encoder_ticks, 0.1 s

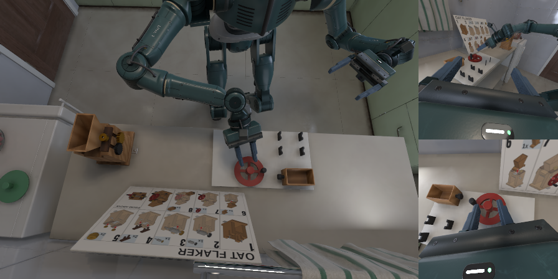R joints 85 42 -94 112 -144 64 73, 572 -120 97, 76 14 -64, 18 -98 0, 37. L joints 2 33 22 122 -67 76 -53, 389 218 190, 35 -93 -7, -93 -34 -10, 110. Torso joints 304. Base. Camera 673 -250 739, -29 2 -96, 14 99 -2
3017,2528,984,3318,413,2772,2884,37,2066,2427,2303,3435,1282,2912,1443,110,304,0,0,2048

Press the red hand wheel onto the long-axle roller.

2992,2506,980,3294,377,2763,2902,37,2065,2427,2303,3435,1283,2912,1443,110,304,0,0,2048
